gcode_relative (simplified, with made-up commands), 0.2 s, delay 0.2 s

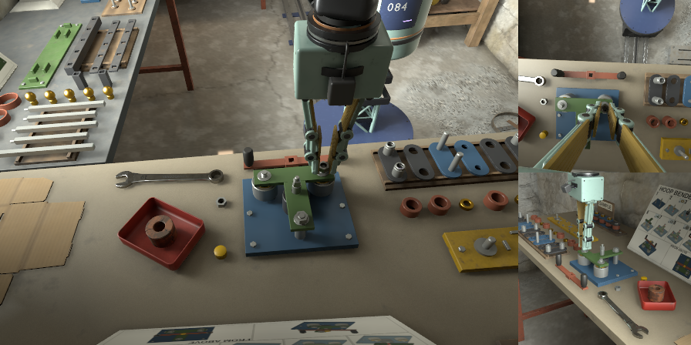R 760 -349 99, 0 0 -100, 9 100 0, 18. Camera 1179 -469 562, -65 0 -76, 6 100 -5

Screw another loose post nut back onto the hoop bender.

G91 G1 X0.2 Y0.2 Z-0.8 A-0.2 B0.1 C-0.4 S30.6
